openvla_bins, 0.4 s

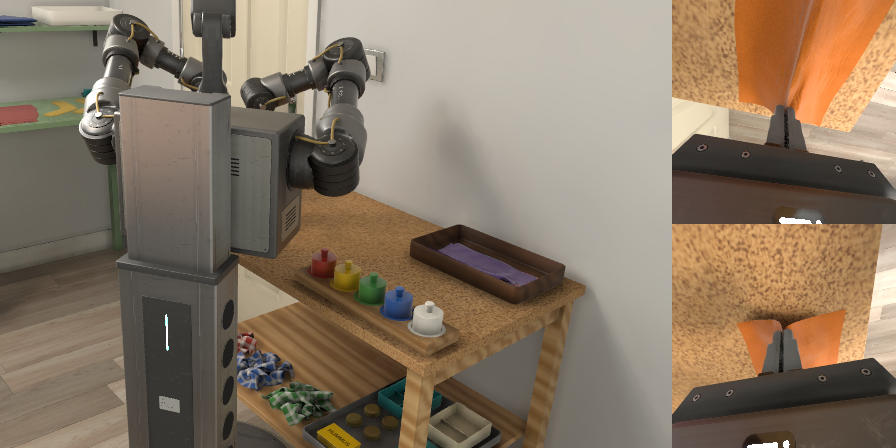R -216 -57 1821, -6 93 37, -75 20 -63, 2. L -350 -122 1965, -6 93 37, -75 21 -63, 2. Base. Camera 687, 6 -93 -36

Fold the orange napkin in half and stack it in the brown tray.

133 79 109 128 128 128 12 131 78 108 127 128 128 10 128 128 128
